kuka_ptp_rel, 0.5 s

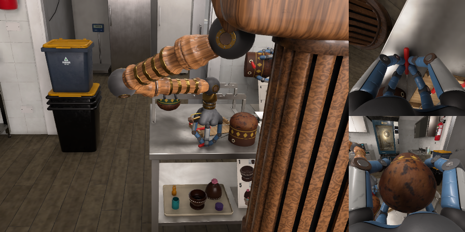R joints 57 44 -70 91 124 -60 61, 744 -106 333, 21 98 0, 70 -15 -70, 125, tips 0 -71 179, 73 2 179, -1 73 179, -71 2 179. L joints 61 64 -115 122 55 -84 -33, 491 200 17, 0 0 -100, 19 98 0, 16, tips 0 18 177, 18 -2 176, 2 -17 177, -17 2 177. Torso joints 460. Base. Camera -732 461 697, 91 -8 -41, -7 -100 3

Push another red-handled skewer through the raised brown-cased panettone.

R: GRIP(109.4)
L: PTP_REL {A1 -0.33, A2 2.04, A3 2.31, A4 2.14, A5 2.74, A6 -1.50, A7 0.88}
L: GRIP(0.0)
L: SET_index({index_x 1.0, index_y 2.9, index_z 0.4})
L: SET_middle({middle_x -1.9, middle_y -1.1, middle_z 1.1})
L: SET_ring({ring_x -1.9, ring_y -1.6, ring_z 1.8})
